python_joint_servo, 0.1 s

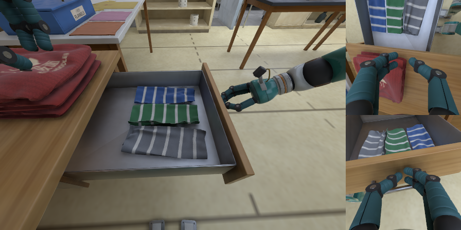R joints 73 48 -123 62 -155 -49 -49, 480 -186 733, 9 82 -57, 99 -11 0, 2, tips 0 -10 145, 12 9 146, -12 9 147. L joints 103 75 -96 137 -98 69 -93, 351 200 970, 21 1 -98, -98 -4 -21, 23, tips 0 20 146, 12 -19 147, -12 -19 147. Torso joints 488. Base. Head 0 52. Camera 183 0 1038, 62 0 -79, 0 -100 0
right.servo_j([1.271, 0.836, -2.151, 1.074, -2.700, -0.848, -0.850])
right.gripper.move(0.002)
right.move_thumb(0.000, -0.010, 0.145)
right.move_index(0.012, 0.009, 0.146)
right.move_middle(-0.012, 0.009, 0.147)
left.servo_j([1.794, 1.317, -1.672, 2.395, -1.702, 1.207, -1.626])
left.gripper.move(0.023)
left.move_thumb(0.000, 0.020, 0.146)
left.move_index(0.012, -0.019, 0.147)
left.move_middle(-0.012, -0.019, 0.147)
torso.move(0.488)
base.move(0.000, 0.000, 0.000)
head.move(-0.001, 0.907)

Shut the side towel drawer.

right.servo_j([1.273, 0.834, -2.151, 1.078, -2.699, -0.842, -0.847])
right.gripper.move(0.003)
right.move_thumb(0.000, -0.011, 0.145)
right.move_index(0.012, 0.009, 0.147)
left.servo_j([1.794, 1.318, -1.672, 2.396, -1.702, 1.207, -1.626])
left.move_thumb(0.000, 0.021, 0.145)
left.move_middle(-0.012, -0.020, 0.147)
head.move(-0.001, 0.906)
